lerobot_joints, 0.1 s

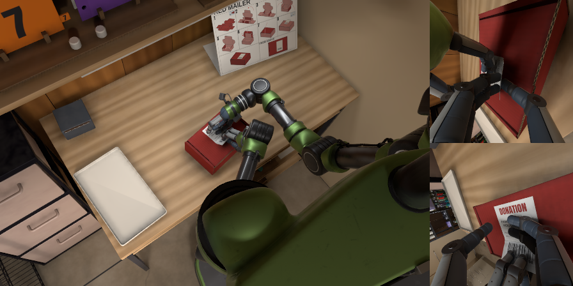R joints -7 19 62 77 -90 81, 541 28 925, -9 60 -79, 13 -78 -61, 25, tips 0 -24 146, 12 18 145, -12 18 145. L joints -42 5 94 -5 -97 66, 486 -10 925, 64 29 -71, -64 -30 -71, 0, tips 0 5 146, 12 -8 146, -12 -8 147. Torso joints 745. Base. Camera 20 336 2094, 36 -23 -90, -38 -92 8
{"right_j1.pos": -6.9, "right_j2.pos": 19.4, "right_j3.pos": 62.2, "right_j4.pos": 77.5, "right_j5.pos": -90.3, "right_j6.pos": 80.9, "right_grip.pos": 20, "right_thumb_x.pos": 0.0, "right_thumb_y.pos": -23.6, "right_thumb_z.pos": 145.5, "right_index_x.pos": 11.5, "right_index_y.pos": 18.4, "right_index_z.pos": 145.3, "right_middle_x.pos": -11.5, "right_middle_y.pos": 18.3, "right_middle_z.pos": 145.0, "left_j1.pos": -41.8, "left_j2.pos": 4.5, "left_j3.pos": 94.5, "left_j4.pos": -4.5, "left_j5.pos": -96.8, "left_j6.pos": 65.8, "left_grip.pos": 0, "left_thumb_x.pos": 0.0, "left_thumb_y.pos": 5.4, "left_thumb_z.pos": 145.7, "left_index_x.pos": 11.5, "left_index_y.pos": -8.0, "left_index_z.pos": 146.1, "left_middle_x.pos": -11.5, "left_middle_y.pos": -8.0, "left_middle_z.pos": 146.7, "t1.pos": 745.4, "forward.pos": 0.0, "left.pos": 0.0, "turn_left.pos": 0.0}

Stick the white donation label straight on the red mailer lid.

{"right_j1.pos": -6.9, "right_j2.pos": 19.7, "right_j3.pos": 60.7, "right_j4.pos": 77.8, "right_j5.pos": -90.1, "right_j6.pos": 79.9, "right_grip.pos": 30, "right_thumb_x.pos": 0.0, "right_thumb_y.pos": -23.5, "right_thumb_z.pos": 144.9, "right_index_x.pos": 11.5, "right_index_y.pos": 31.4, "right_index_z.pos": 148.3, "right_middle_x.pos": -11.5, "right_middle_y.pos": 31.3, "right_middle_z.pos": 149.0, "left_j1.pos": -41.8, "left_j2.pos": 4.6, "left_j3.pos": 94.6, "left_j4.pos": -4.5, "left_j5.pos": -96.9, "left_j6.pos": 65.7, "left_grip.pos": 1, "left_thumb_x.pos": 0.0, "left_thumb_y.pos": 8.4, "left_thumb_z.pos": 145.7, "left_index_x.pos": 11.5, "left_index_y.pos": -11.0, "left_index_z.pos": 146.1, "left_middle_x.pos": -11.5, "left_middle_y.pos": -11.0, "left_middle_z.pos": 146.7, "t1.pos": 744.9, "forward.pos": 0.0, "left.pos": -0.1, "turn_left.pos": 0.0}
